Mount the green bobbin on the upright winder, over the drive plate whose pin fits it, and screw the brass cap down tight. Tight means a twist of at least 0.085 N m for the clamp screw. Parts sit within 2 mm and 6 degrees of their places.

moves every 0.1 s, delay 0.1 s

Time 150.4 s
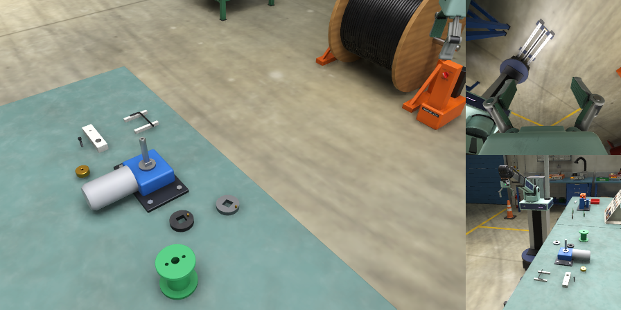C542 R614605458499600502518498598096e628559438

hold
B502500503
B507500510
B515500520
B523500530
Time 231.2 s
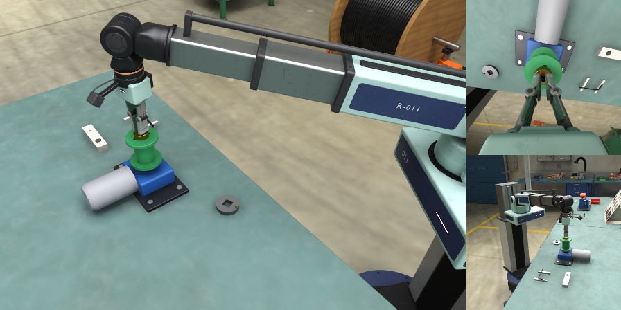C542 R443646440500600500430500571008e467593436

R500501499500531500500
R500501499500523500500
R500501499500515500500
hold
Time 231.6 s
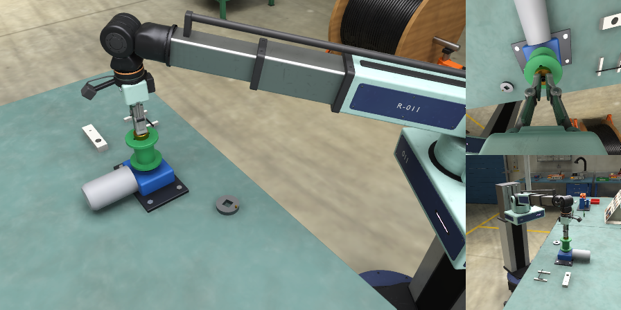C542 R443646440500600500459500591008e467593436

hold
hold
hold
R500501499499501500514
hold
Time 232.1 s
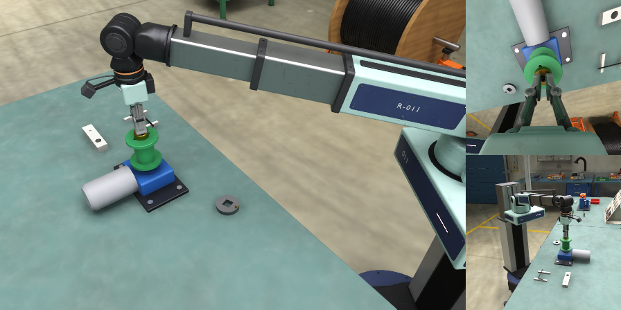C542 R443646440500600500463500593008e467593436

hold
R500501500500500500500
R500493500500500500512
R500481500
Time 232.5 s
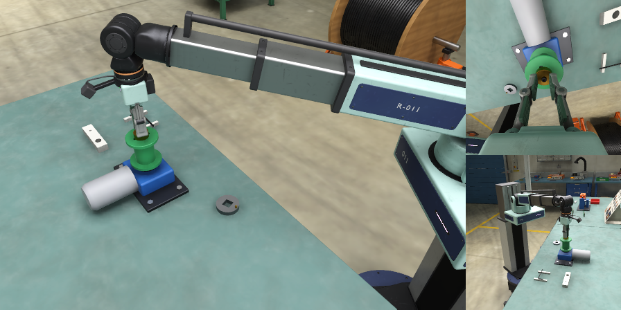C542 R443646439500600500463500593022e467593436

R503468500499500503515
R509459499496500509500
R515458498494500515511
R518462497492500519500
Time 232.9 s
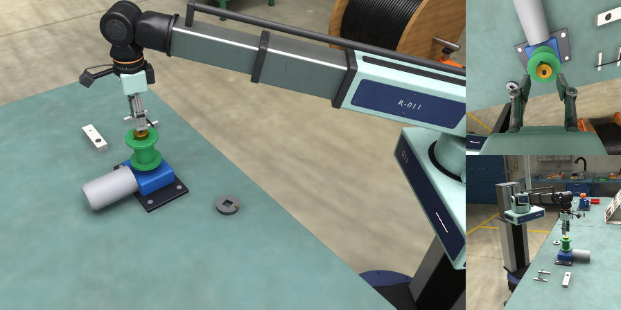C542 R443638439497600499463500593047e470586437

R518470497492500518504
R515477497493500516500
R510484498495500511500
R505491499497500507500
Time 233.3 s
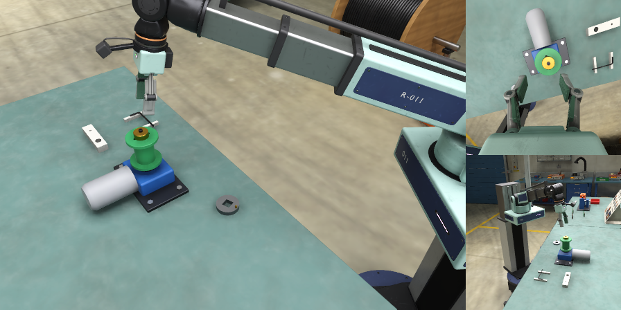C542 R449627438477597491463500593060e486579440

hold
hold
hold
hold
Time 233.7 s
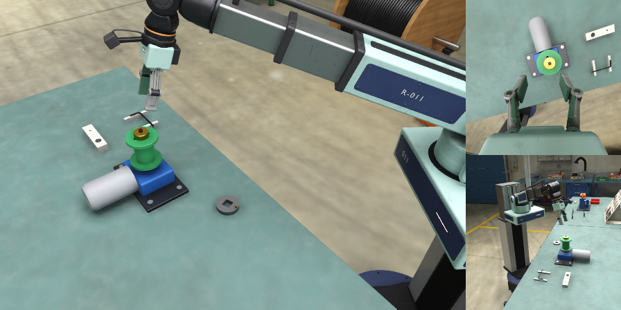C542 R450625438471595488463500593060e490578440

hold
hold
hold
hold
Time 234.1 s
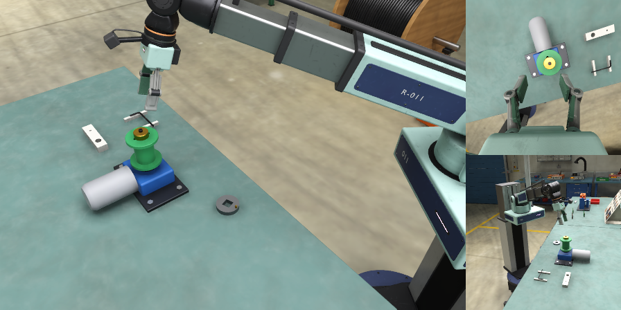C542 R450625438471595488463500593060e490578440

hold
hold
hold
hold
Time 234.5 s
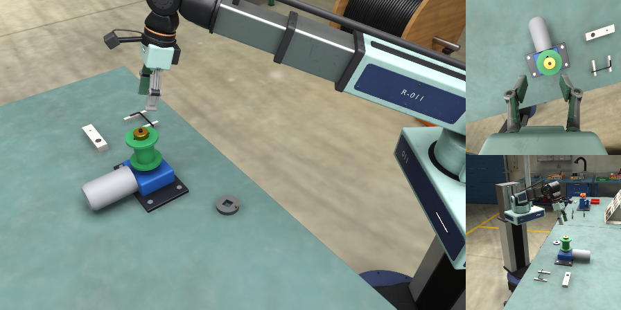C542 R450625438471595488463500593060e490578440

done
